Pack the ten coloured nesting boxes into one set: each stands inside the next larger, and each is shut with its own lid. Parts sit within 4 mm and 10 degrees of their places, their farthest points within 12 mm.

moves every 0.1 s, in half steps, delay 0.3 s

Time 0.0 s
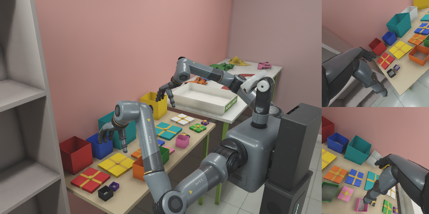C525 R506664612500600500429500571096t517487622i529606624m506607625r482607621e606639620 L455659496499600500570500429096t517513622i529394623m506393625r482393621e507674425

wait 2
R499502494496498502500
R496504483490498505500
R493508474483496508500e508508505
R491510461475496513500e510508506
R489510450467496515500e515514510
R489506441458496518500e514520511
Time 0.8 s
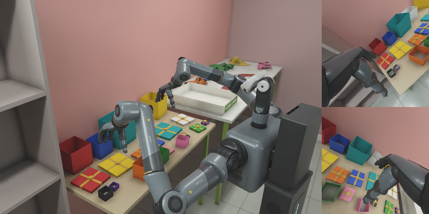C525 R506664610499600497429501570096t517487622i529606624m506607625r482607621e607640620 L455659496499600500570500429096t517513622i529394623m506393625r482393621e507674425

R490500433451496521500e518526513
R492490426441500522500e522526514
R495478421431502523500e527526514
R497464422422506522500e527532514
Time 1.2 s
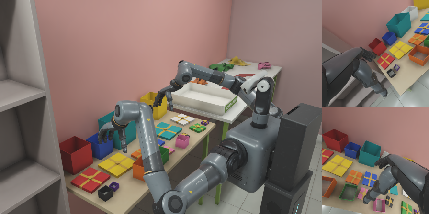C525 R503666599488596474426509567096t517487622i529606623m506607625r482607621e609642622 L455659496499600500570500429096t517513622i529394623m506393625r482393621e507674425

R501448430415510520500e531536515
R504432444406514519500e532536513
R506418464398518516500e541536514
R508408491389522511500e540536511
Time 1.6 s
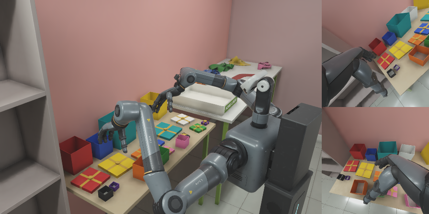C525 R501661581473569433424527559096t517487622i529606623m506607625r482607621e614648625 L455659496499600500570500429096t517513622i529394623m506393625r482393621e507674425

R506404525382528504500e545536511
R504406561373534499500e544538509
R503418601367538495500e545538507
R504436641360542490500e547534504
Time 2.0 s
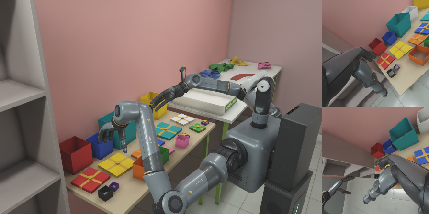C525 R501642572457505410426555539096t517487622i529606623m506607625r482607621e622655627 L455659496499600500570500429096t517513622i529394623m506393625r482393621e507674425

R506464676354546489500e547532501
R517492699347548489500
R530522709343548491500
R547544704344550497500
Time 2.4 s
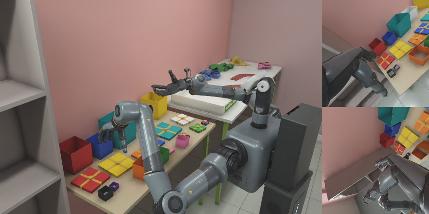C525 R501622594435437457433574493096t517487622i529606623m506607625r482607621e631662629 L455659496499600500570500429096t517513622i529394623m506393625r482393621e507675425

R561564682351550504500
R572576653359552511500e531512496
R579580627367552516500e528502496
R583580601377552520500e525498497
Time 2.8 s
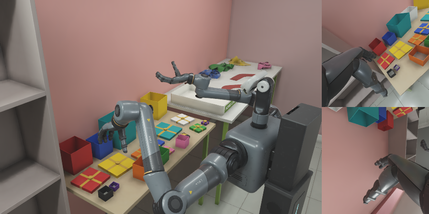C525 R507625640434449556425540448096t517487622i529606623m506607625r482607621e641665628 L455659496499600500570500429096t517513622i529394623m506393625r482393621e507674425

R584580576387554522500e524504496
R582578554396556523500e521498497
R578572537405556521500e518496497
R573566522414554517500e517500496
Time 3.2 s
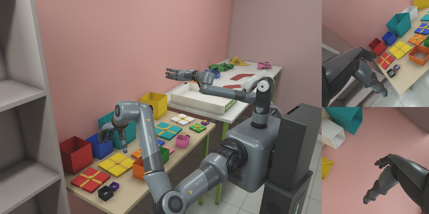C525 R525645669466522591406484469096t517487622i529606623m506607625r482607621e647667627 L455659496499600500570500429096t517513622i529394623m506393625r482393621e507675425

R568558507424552516500e517498496
R564550500432552514500e517498496
R558544494441548511500e514498497
R551536490449544506500e511494497
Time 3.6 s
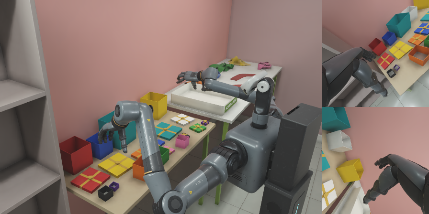C525 R543662677491577563410467527096t517487622i529606623m506607625r482607621e652667626 L455659496499600500570500429096t517513622i529394623m506393625r482393621e507674425

R543528487457540504500
R539524487465534504500
R531518489473528502500
R524512492478522501500
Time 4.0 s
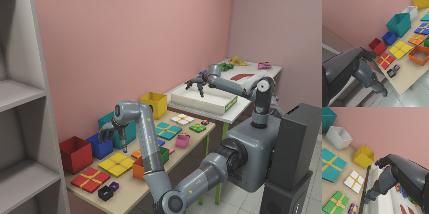C525 R556673674499597526430481568096t517487622i529606623m506607625r482607621e655666626 L455659496499600500570500429096t517513622i529394623m506393625r482393621e507674425

R517508492484514499500
R510506495491508499500
hold
hold
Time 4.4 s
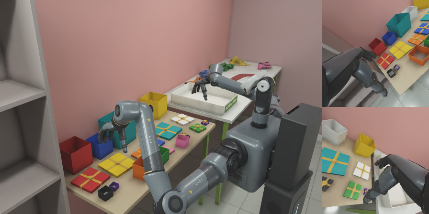C525 R563677671500600504447496585096t517487622i529606623m506607625r482607621e657666625 L455659496499600500570500429096t517513622i529394623m506393625r482393621e507674425

R500500500500500500500
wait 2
B506500504
B518500513
B534501525
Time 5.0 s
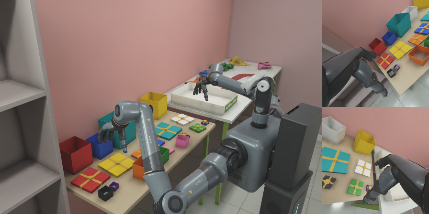C525 R564678670500600500450500587096t517487622i529606623m506607625r482607621e657666625 L455659496499600500570500429096t517513622i529394623m506393625r482393621e507674425

R490506505 L492504505 B546502535
L491506504 B555502540
B559502540
B558502539
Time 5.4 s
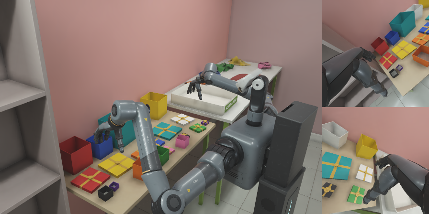C525 R550677674499600500446499584096t517487622i529606623m506607625r482607621e648666631 L449659495499600500573501432096t517513622i529394623m506393625r482393621e505674427

B552502537
B543501531
B531501521
B515500510
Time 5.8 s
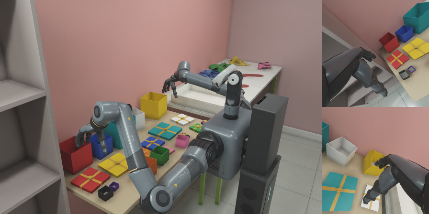C525 R510678682500600500436500577096t517487622i529606623m506607625r482607621e614666651 L432659492499600500581500441096t517513622i529394623m506393625r482393621e497674431

R508496498 L507496500
R511494497
L506496499
hold
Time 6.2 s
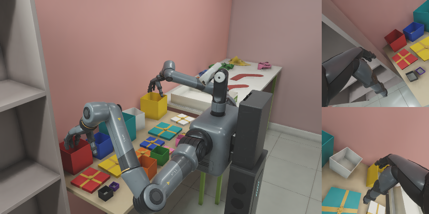C525 R491679684501600500432501573096t517487622i529606623m506607625r482607621e593666661 L424660490500600500584500446096t517513622i529394623m506393625r482393621e492674432

hold
hold
hold
hold
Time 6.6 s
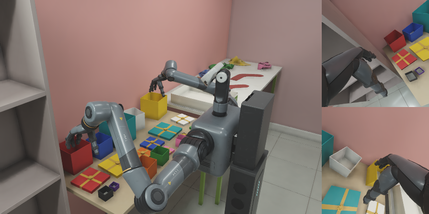C525 R493678683500600500432500574096t517487622i529606623m506607625r482607621e594666660 L425659490499600500584500446096t517513622i529394623m506393625r482393621e492674432

hold
R497506517500496500500t500501500i500499500m500499500r500499500
R494510536500492500500t500504501i500496501m500495500r500495500
R492516559498486499500i500495501
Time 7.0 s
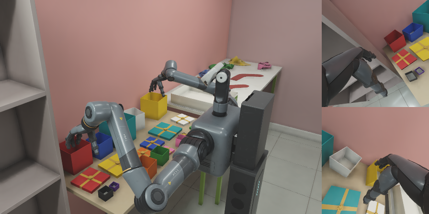C525 R493678683500600500432500574096t517487622i529606623m506607625r482607621e594666660 L425659490499600500584500446096t517513622i529394623m506393625r482393621e492674432

R489522574498478499500t500507501i499494501m500495500r500495500
R487524581500472500500m500495500r500496500
R487524581501470498500t500508502i500497501m500499500
R488524580501468498500t500501500i500499500m500498500
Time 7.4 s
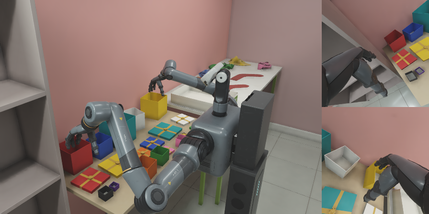C525 R492680692501600499427501568095t517491623i529601625m506603625r482602621e593667660 L425659490499600500584500446096t517513622i529394623m506393625r482393621e492674432

R488526580499468497500r500499500
R488532580500468500500
R487538577500470500500m500499500
R491544563501478498500
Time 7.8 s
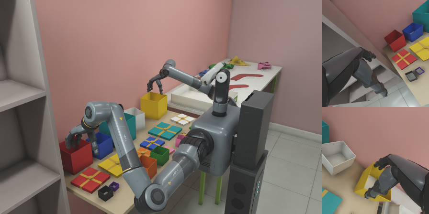C525 R489686710502600499413503549084t517497624i528597625m506599625r483599621e586668660 L425659490499600500584501446096t517513622i529394623m506393625r482393621e492674432

R493544545501484498500
R495538527
R497528512
R501516506
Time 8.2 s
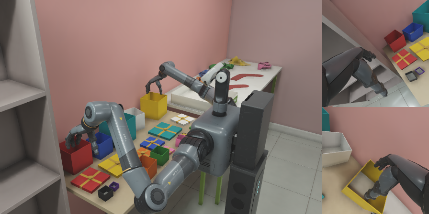C525 R487694724504600498405504531085t517496623i528597625m506598625r483598621e571667659 L425659490499600500584500446096t517513622i529394623m506393625r482393621e492674432

hold
hold
hold
R500506500
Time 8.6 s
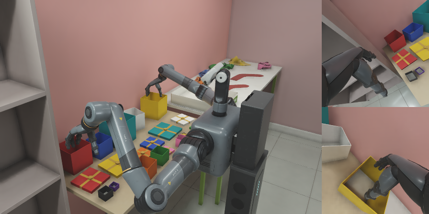C525 R487700727503600498404504529085t517496623i528597625m506598625r483598621e566667657 L425659490499600500584500446096t517513622i529394623m506393625r482393621e492674432

R500512500502498501500
R500514500
R500516500500500500500
R501524498
R501530498
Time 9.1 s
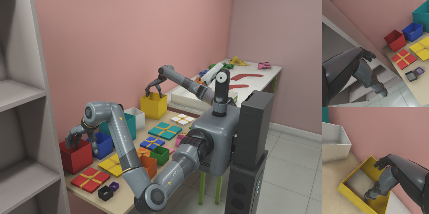C525 R487701727503600499404503529085t517496623i528597625m506598625r483598621e567668657 L425659490499600500584500446096t517513622i529394623m506393625r482393621e492674432

R500526500
R500518500
R500508500
hold
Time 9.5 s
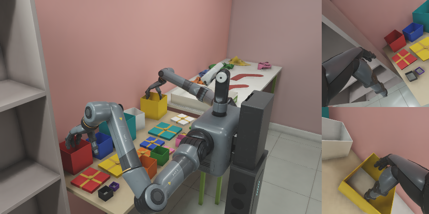C525 R487706727503600499404503529085t517496623i528597625m506598625r483598621e568670657 L425659490499600500584500446096t517513622i529394623m506393625r482393621e492674432

R502500501
hold
hold
R500500500
Rt498489498m500512499r499510498
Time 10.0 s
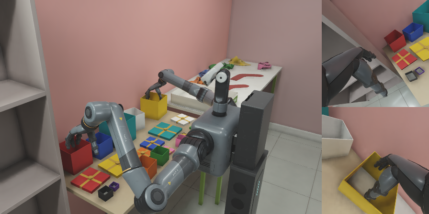C525 R487708727503600499404503529085t517496623i528597625m506598625r483598621e568671657 L425659490499600500584500446096t517513622i529394623m506393625r482393621e492674432

Rt498483495m500513498r499512497
Rt498484495m500513498r499512496
Rt498484493m500513497r499512495
Rt499483492m500513496r499512495
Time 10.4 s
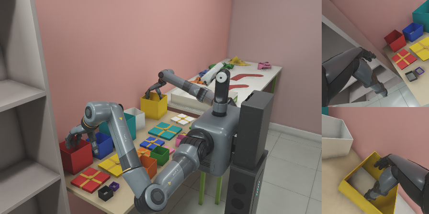C525 R487708727503600499404503529094t516490623i528597625m506605624r482604620e568671657 L425659490499600500584500446096t517513622i529394623m506393625r482393621e492674432

Rt500483492m500513496r499512495
Rt501481491m500513496r499512495
Rt501477489m500513496r499512495
Rt501476488m500513495r499512494
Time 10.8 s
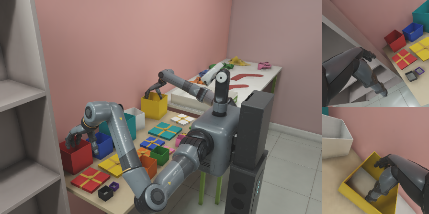C525 R487708727503600499404504529096t513490622i528597625m506610624r482610618e568671657 L425659490499600500584500446096t517513622i529394623m506393625r482393621e492674432

Rm500513495r499512494
hold
hold
hold
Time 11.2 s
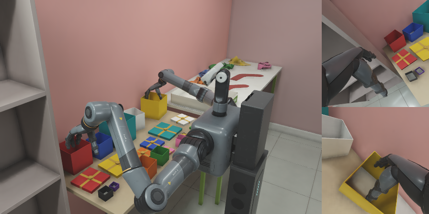C525 R487708727503600499404504529096t511491623i528597625m506613624r481613618e568671657 L425659490499600500584500446096t517513622i529394623m506393625r482393621e492674432

hold
R502498501
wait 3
R501492498
R501484498
R500472500
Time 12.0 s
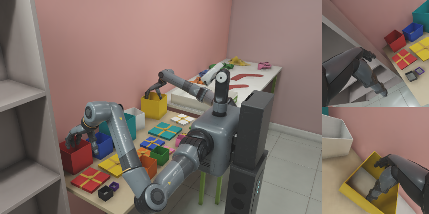C525 R487708727503600499404503529096t511491623i528597625m506613624r481614618e568671657 L425659490499600500584500446096t517513622i529394623m506393625r482393621e492674432

R500468500
R500476500
hold
hold
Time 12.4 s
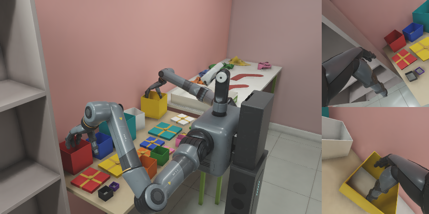C525 R487705727503600499404504529096t511491623i528597625m506613624r481614618e568670657 L425659490499600500584500446096t517513622i529394623m506393625r482393621e492674432

hold
hold
R498478496
R495456492
R489432479
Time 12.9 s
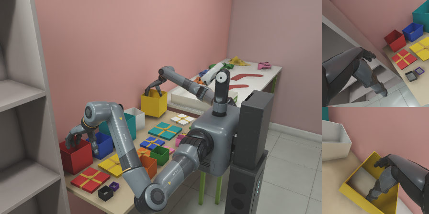C525 R487703727503600499404503529096t511491623i528597625m506613624r481614618e567669658 L425659490499600500584500446096t517513622i529394623m506393625r482393621e492674432

R482420465500502500500
R471418449e506474501
R463426435500504500500
R459436425
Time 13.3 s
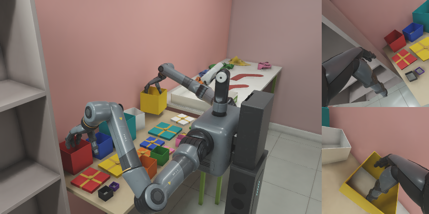C525 R486695725503600499404504529096t511491623i528597625m506613624r481614618e567666658 L425659490499600500584500446096t517513622i529394623m506393625r482393621e492674432

R455446420500504500500
R451454415
R451458413498504499500
R452462411
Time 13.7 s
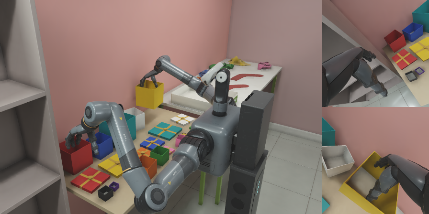C525 R479679713503600499405503531096t511491623i528597625m506613624r481614618e567662658 L425659490499600500584500446096t517513622i529394623m506393625r482393621e492674432

R450466410499504502500
R450472410499504502500
R450474410500504500500
R450474410500504500500e463486484
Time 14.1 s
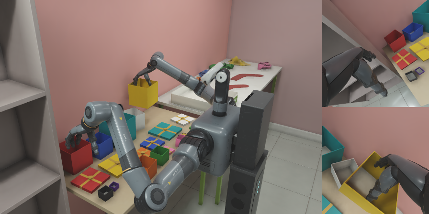C525 R468670694504600498406504534096t511491623i528597625m506613624r481614618e563661657 L425659490499600500584500446096t517513622i529394623m506393625r482393621e492674432

R448474409e459482479
R448476409500502500500e457484475
R450478407500504500500
R448480409
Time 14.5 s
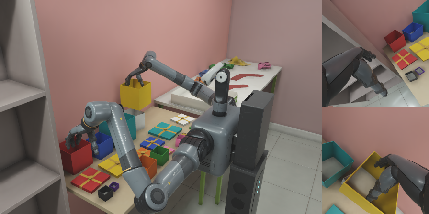C525 R457665675503600498407504537096t511491623i528597625m506613624r481614618e555659654 L425659490499600500584500446096t517513622i529394623m506393625r482393621e492674432

R450484407498502499500
R450490410500502500500
R452498411500502500500
R458512424500502500500
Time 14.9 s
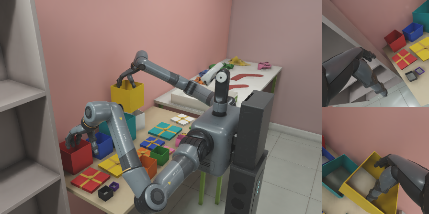C525 R446660656504600498408504540096t511491623i528597625m506613624r481614618e545656647 L425659490499600500584500446096t517513622i529394623m506393625r482393621e492674432

R467522439
R480528464
R490526482
R497518493
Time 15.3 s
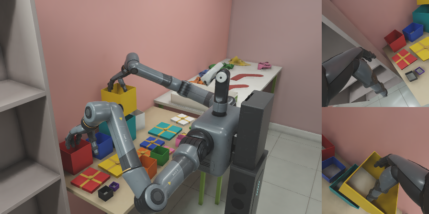C525 R435660637504600498409505541096t511491623i528597625m506613624r481614618e535654639 L425659490499600500584500446096t517513622i529394623m506393625r482393621e492674432

hold
hold
hold
R502500504
